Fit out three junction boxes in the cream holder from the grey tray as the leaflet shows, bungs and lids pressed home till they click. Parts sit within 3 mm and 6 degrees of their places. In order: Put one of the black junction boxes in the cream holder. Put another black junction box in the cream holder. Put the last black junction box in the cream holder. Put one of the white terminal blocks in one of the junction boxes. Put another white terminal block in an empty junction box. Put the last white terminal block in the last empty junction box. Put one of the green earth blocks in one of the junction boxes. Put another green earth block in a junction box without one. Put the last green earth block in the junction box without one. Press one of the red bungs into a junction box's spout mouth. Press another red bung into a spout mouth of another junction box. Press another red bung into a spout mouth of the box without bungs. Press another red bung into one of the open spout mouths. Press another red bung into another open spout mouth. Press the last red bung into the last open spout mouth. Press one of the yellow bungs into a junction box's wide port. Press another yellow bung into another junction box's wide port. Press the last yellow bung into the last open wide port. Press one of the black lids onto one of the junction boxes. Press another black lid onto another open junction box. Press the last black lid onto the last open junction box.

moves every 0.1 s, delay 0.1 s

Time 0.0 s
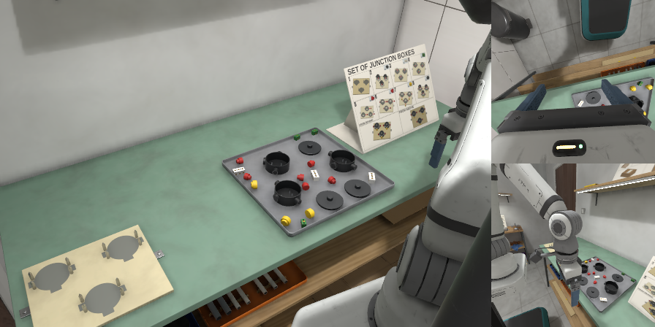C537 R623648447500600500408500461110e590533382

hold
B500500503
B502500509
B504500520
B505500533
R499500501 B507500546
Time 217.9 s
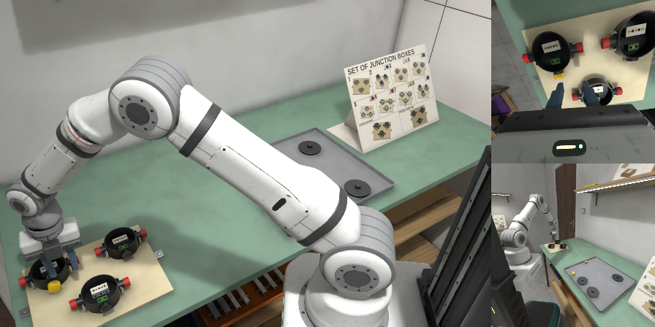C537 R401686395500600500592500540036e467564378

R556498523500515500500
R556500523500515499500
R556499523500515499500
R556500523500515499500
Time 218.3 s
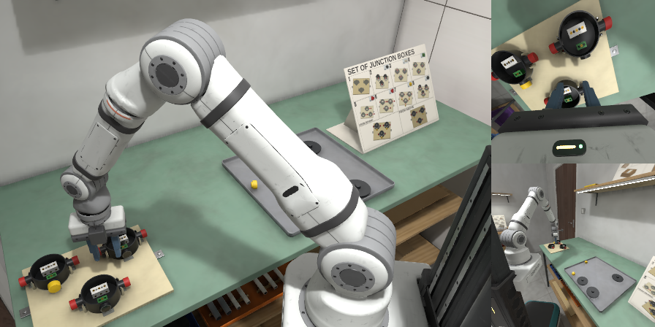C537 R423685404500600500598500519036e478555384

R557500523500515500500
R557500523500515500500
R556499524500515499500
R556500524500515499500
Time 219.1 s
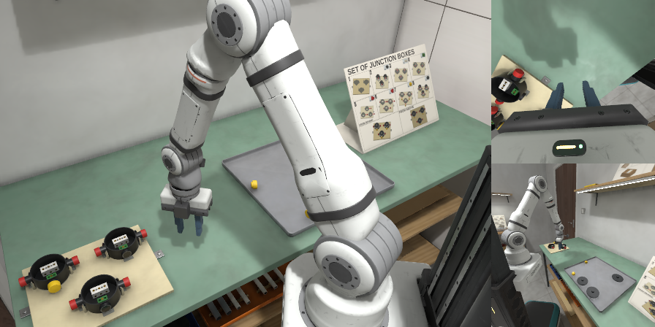C537 R469685424499600499597501477036e501544396

R556500524501515499500
R557500523501516499500
R557500523500516499500
R556499524500515499500
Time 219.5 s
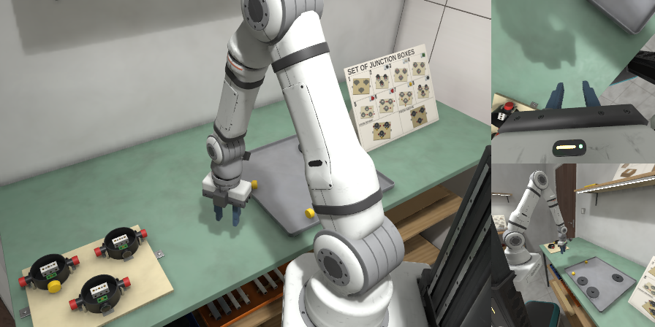C537 R492685433499600499590500456036e514542402

R556500525500515499500
R557500524501515499500
R557500524501515499500
R556500524500515499500
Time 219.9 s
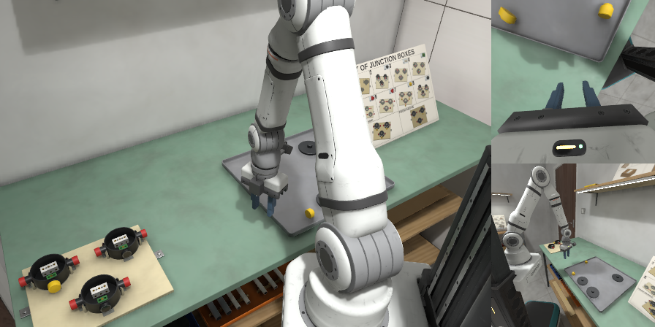C537 R514685443499600500578500438036e527541408

R556502524500515500500
R554506524500514500500
R550512521500514499500
R537520516500512499500
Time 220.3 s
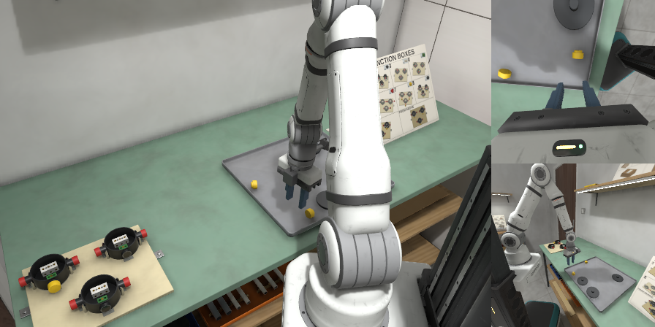C537 R535687452499600499564500423036e539544414

R522526510500510499500
R510519506501506499500
R503508503
hold
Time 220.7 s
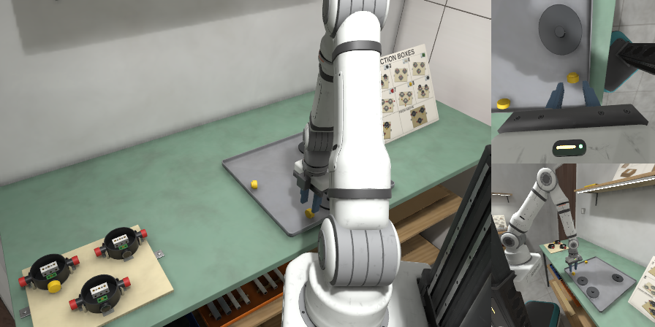C537 R542695455499600500556500417036e543549422

hold
hold
R500500500
hold
hold
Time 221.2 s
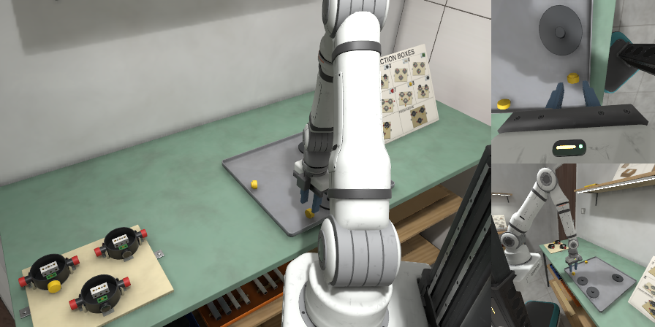C537 R541695455500600500556500417036e543549422

R499510499
R499519499
R499523500
R500519501
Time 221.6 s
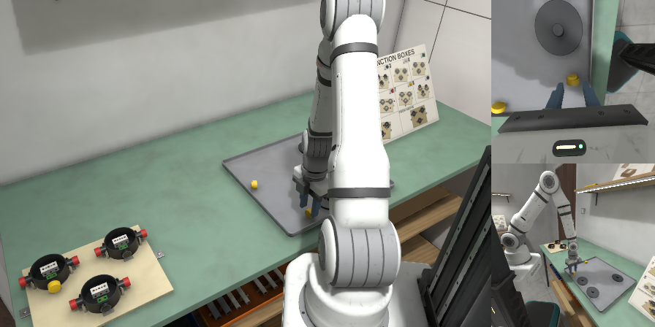C537 R541701454500600500556500417036e542553426

R500511500
hold
hold
R500500499500499500464
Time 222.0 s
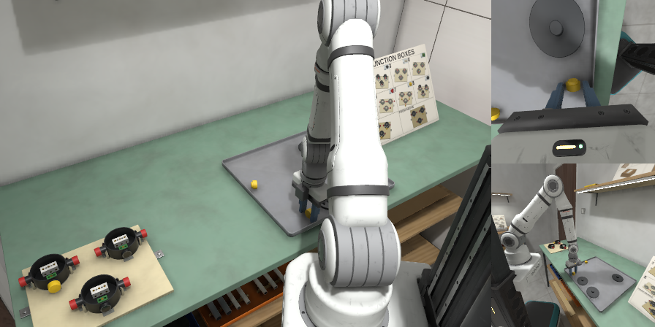C537 R541703454500600500556500417036e542555429

hold
R500500500
hold
hold
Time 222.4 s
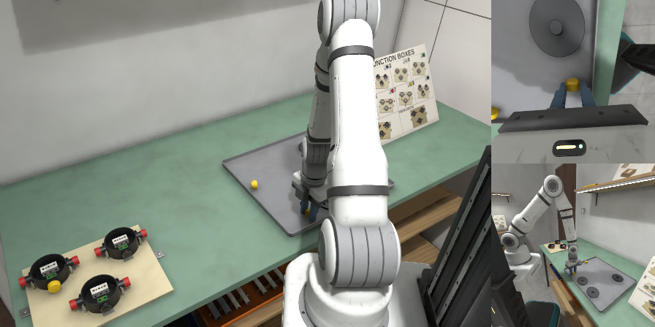C537 R541703454500600500557500418025e542555429

hold
R500488500
R499476499
R494464496500496500500
R485461492499491500500
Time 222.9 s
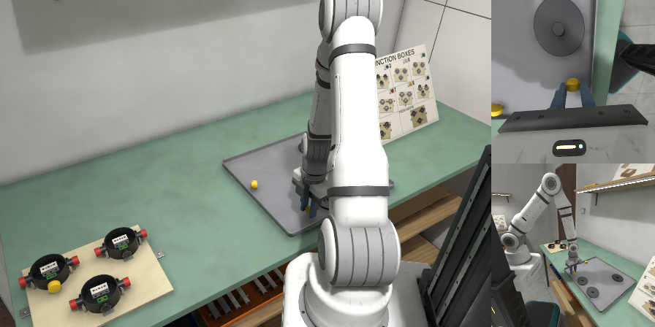C537 R541697454500600500557501418025e542549422

R470467486499487500500
R456478479500485500500
R448490475500484500500
R446496474500484500500
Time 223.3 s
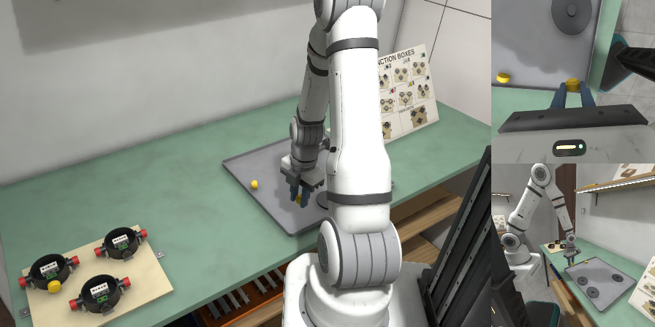C537 R528686448500600500571500430025e533541410

R446500473499484501500
R446500472499483501500
R447500471500483501500
R447500471500483501500
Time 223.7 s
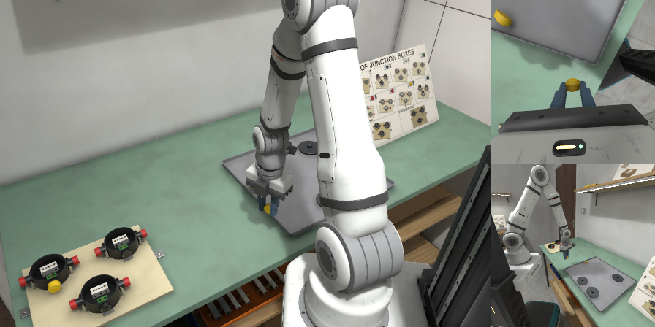C537 R506685436501600500586499448025e520540404

R448501469500484501500
R449501467499484501500
R451500464499484501500
R451500463499484501500
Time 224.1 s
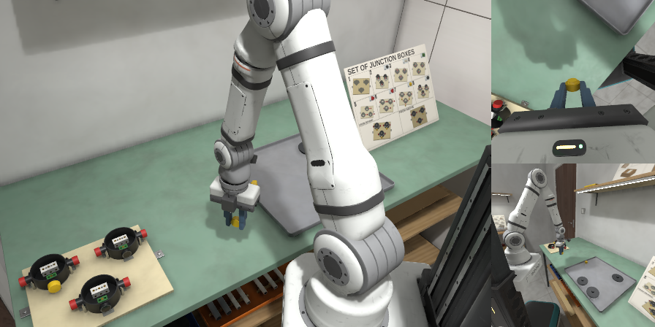C537 R486685423500600500595500469025e508541396

R452500462500483501500
R452501462500483500500
R453500462499483500500
R453500462499484501500
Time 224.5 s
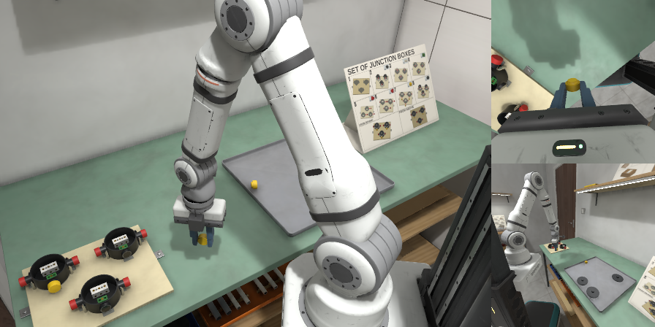C537 R467685408501600501600499492025e498542386

R453501462499484501500
R453501461500484501500
R453501462499483500500
R453500462499483500500
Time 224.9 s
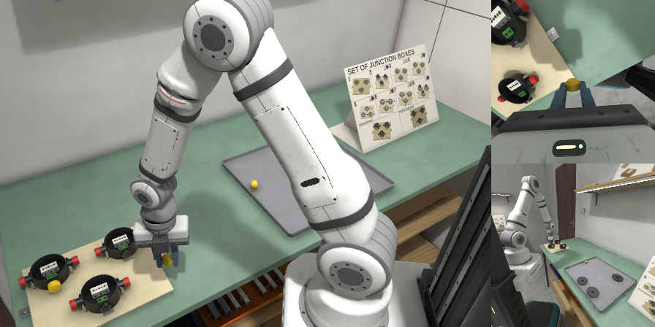C537 R449685392500600500599500515025e489545377

R453501462499484501500
R455503463500485501500
R459510467500485501500
R466518473500485500500
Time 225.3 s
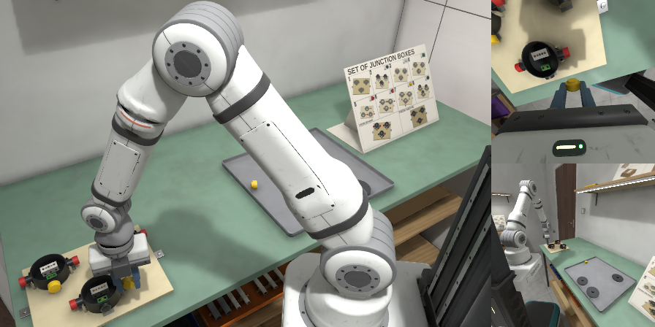C537 R431686377500600500593500537025e479550368

R479525483499489500500
R492529493499493500500
R499527500
R501523501500499501500
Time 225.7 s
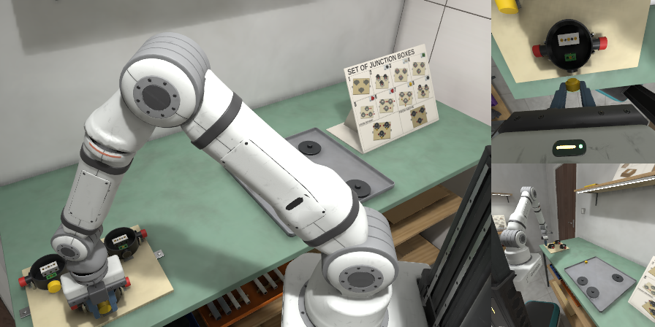C537 R424696371501600500587500550025e470559367

R500514501
hold
R500500500
hold
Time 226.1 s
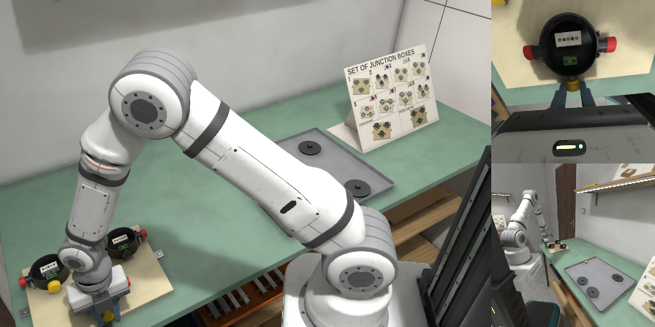C537 R424701372500600500587500550025e468561367

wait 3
R500499501
R499499503
R498499505
R497499505
